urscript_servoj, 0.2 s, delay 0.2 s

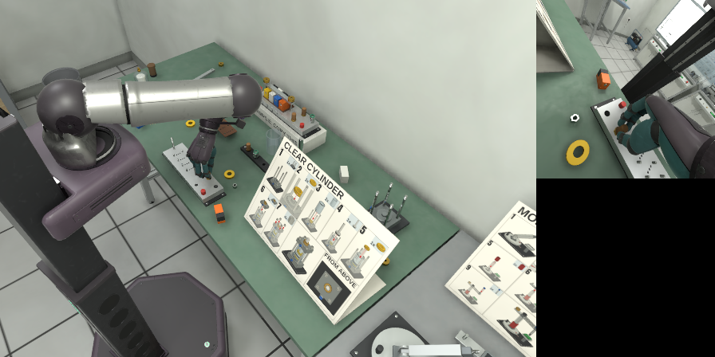R joints 35 98 53 88 108 -84 34, 379 -2 53, -4 0 -100, -96 -26 4, 7, tips 15 35 123, 24 57 125, 5 56 124, -10 43 56, -22 42 51. Torso joints 901. Base. Camera -189 -688 1009, 52 40 -75, 61 -79 0
servoj([0.6025, 1.7117, 0.9238, 1.5349, 1.8771, -1.4631, 0.5854])
rq_move(237)
set_thumb([0.015, 0.035, 0.123])
set_index([0.024, 0.057, 0.125])
set_middle([0.005, 0.056, 0.124])
set_ring([-0.010, 0.043, 0.056])
set_little([-0.022, 0.042, 0.051])
set_torso([0.901])
set_base([0.000, 0.000, 0.0000])

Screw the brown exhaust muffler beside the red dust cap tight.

servoj([0.9111, 1.7660, 0.9796, 1.5518, 2.0905, -1.1979, 1.0801])
rq_move(255)
set_thumb([0.017, 0.050, 0.118])
set_index([0.022, 0.049, 0.122])
set_middle([0.006, 0.051, 0.122])
set_little([-0.022, 0.042, 0.050])
set_base([0.000, 0.000, 0.0002])
